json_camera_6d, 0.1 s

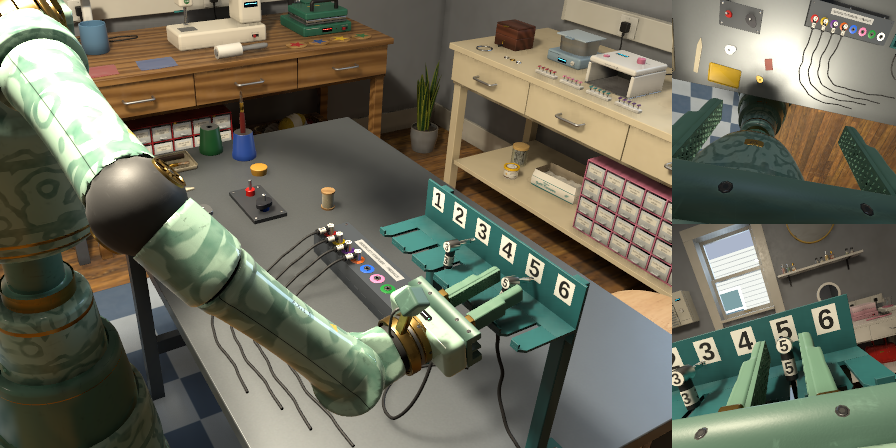R 195 75 789, 86 -43 29, 49 50 -71, 28. L -160 -431 1069, -1 86 52, 49 46 -74, 110. Camera 760, 2 -86 -52
{"right": {"position": [0.195, 0.075, 0.789], "rotation": [-0.160, -0.752, -0.639, 0.487, 0.503, -0.714], "gripper": 0.028}, "left": {"position": [-0.160, -0.431, 1.069], "rotation": [0.873, -0.245, 0.422, 0.488, 0.457, -0.744], "gripper": 0.110}}

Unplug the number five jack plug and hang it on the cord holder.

{"right": {"position": [0.196, 0.075, 0.787], "rotation": [-0.164, -0.753, -0.638, 0.485, 0.501, -0.717], "gripper": 0.032}, "left": {"position": [-0.160, -0.431, 1.069], "rotation": [0.872, -0.244, 0.424, 0.489, 0.457, -0.743], "gripper": 0.110}}
